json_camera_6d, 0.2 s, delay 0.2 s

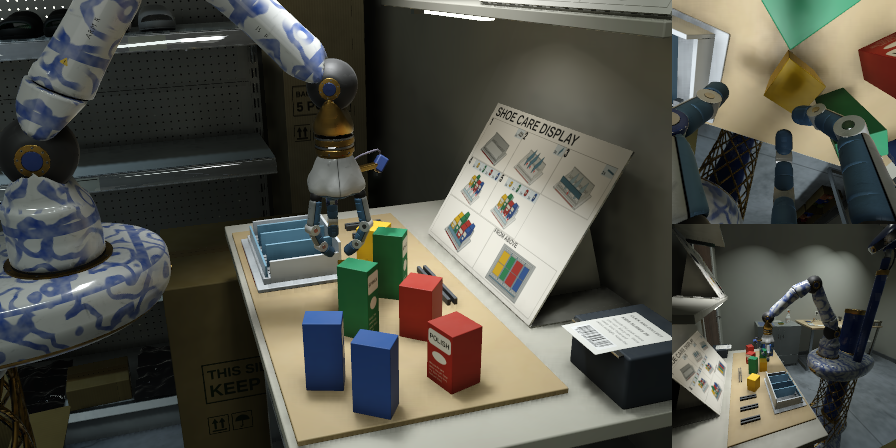R 4 33 1069, 4 93 36, 13 36 -92, 50, tips 0 -65 147, 15 9 147, -15 9 146. Base. Camera 1388, -4 -94 -35
{"arm": {"position": [0.004, 0.033, 1.069], "rotation": [0.991, -0.083, 0.107, 0.130, 0.357, -0.925], "gripper": 0.050, "thumb": [0.000, -0.065, 0.147], "index": [0.015, 0.009, 0.147], "middle": [-0.015, 0.009, 0.146]}, "base": [0.000, 0.000, 0.000]}

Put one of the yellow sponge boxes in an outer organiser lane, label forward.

{"arm": {"position": [0.027, 0.053, 1.050], "rotation": [0.999, -0.050, 0.018, 0.035, 0.348, -0.937], "gripper": 0.050, "thumb": [0.000, -0.065, 0.147], "index": [0.015, 0.009, 0.146], "middle": [-0.015, 0.009, 0.147]}, "base": [0.000, 0.000, 0.000]}
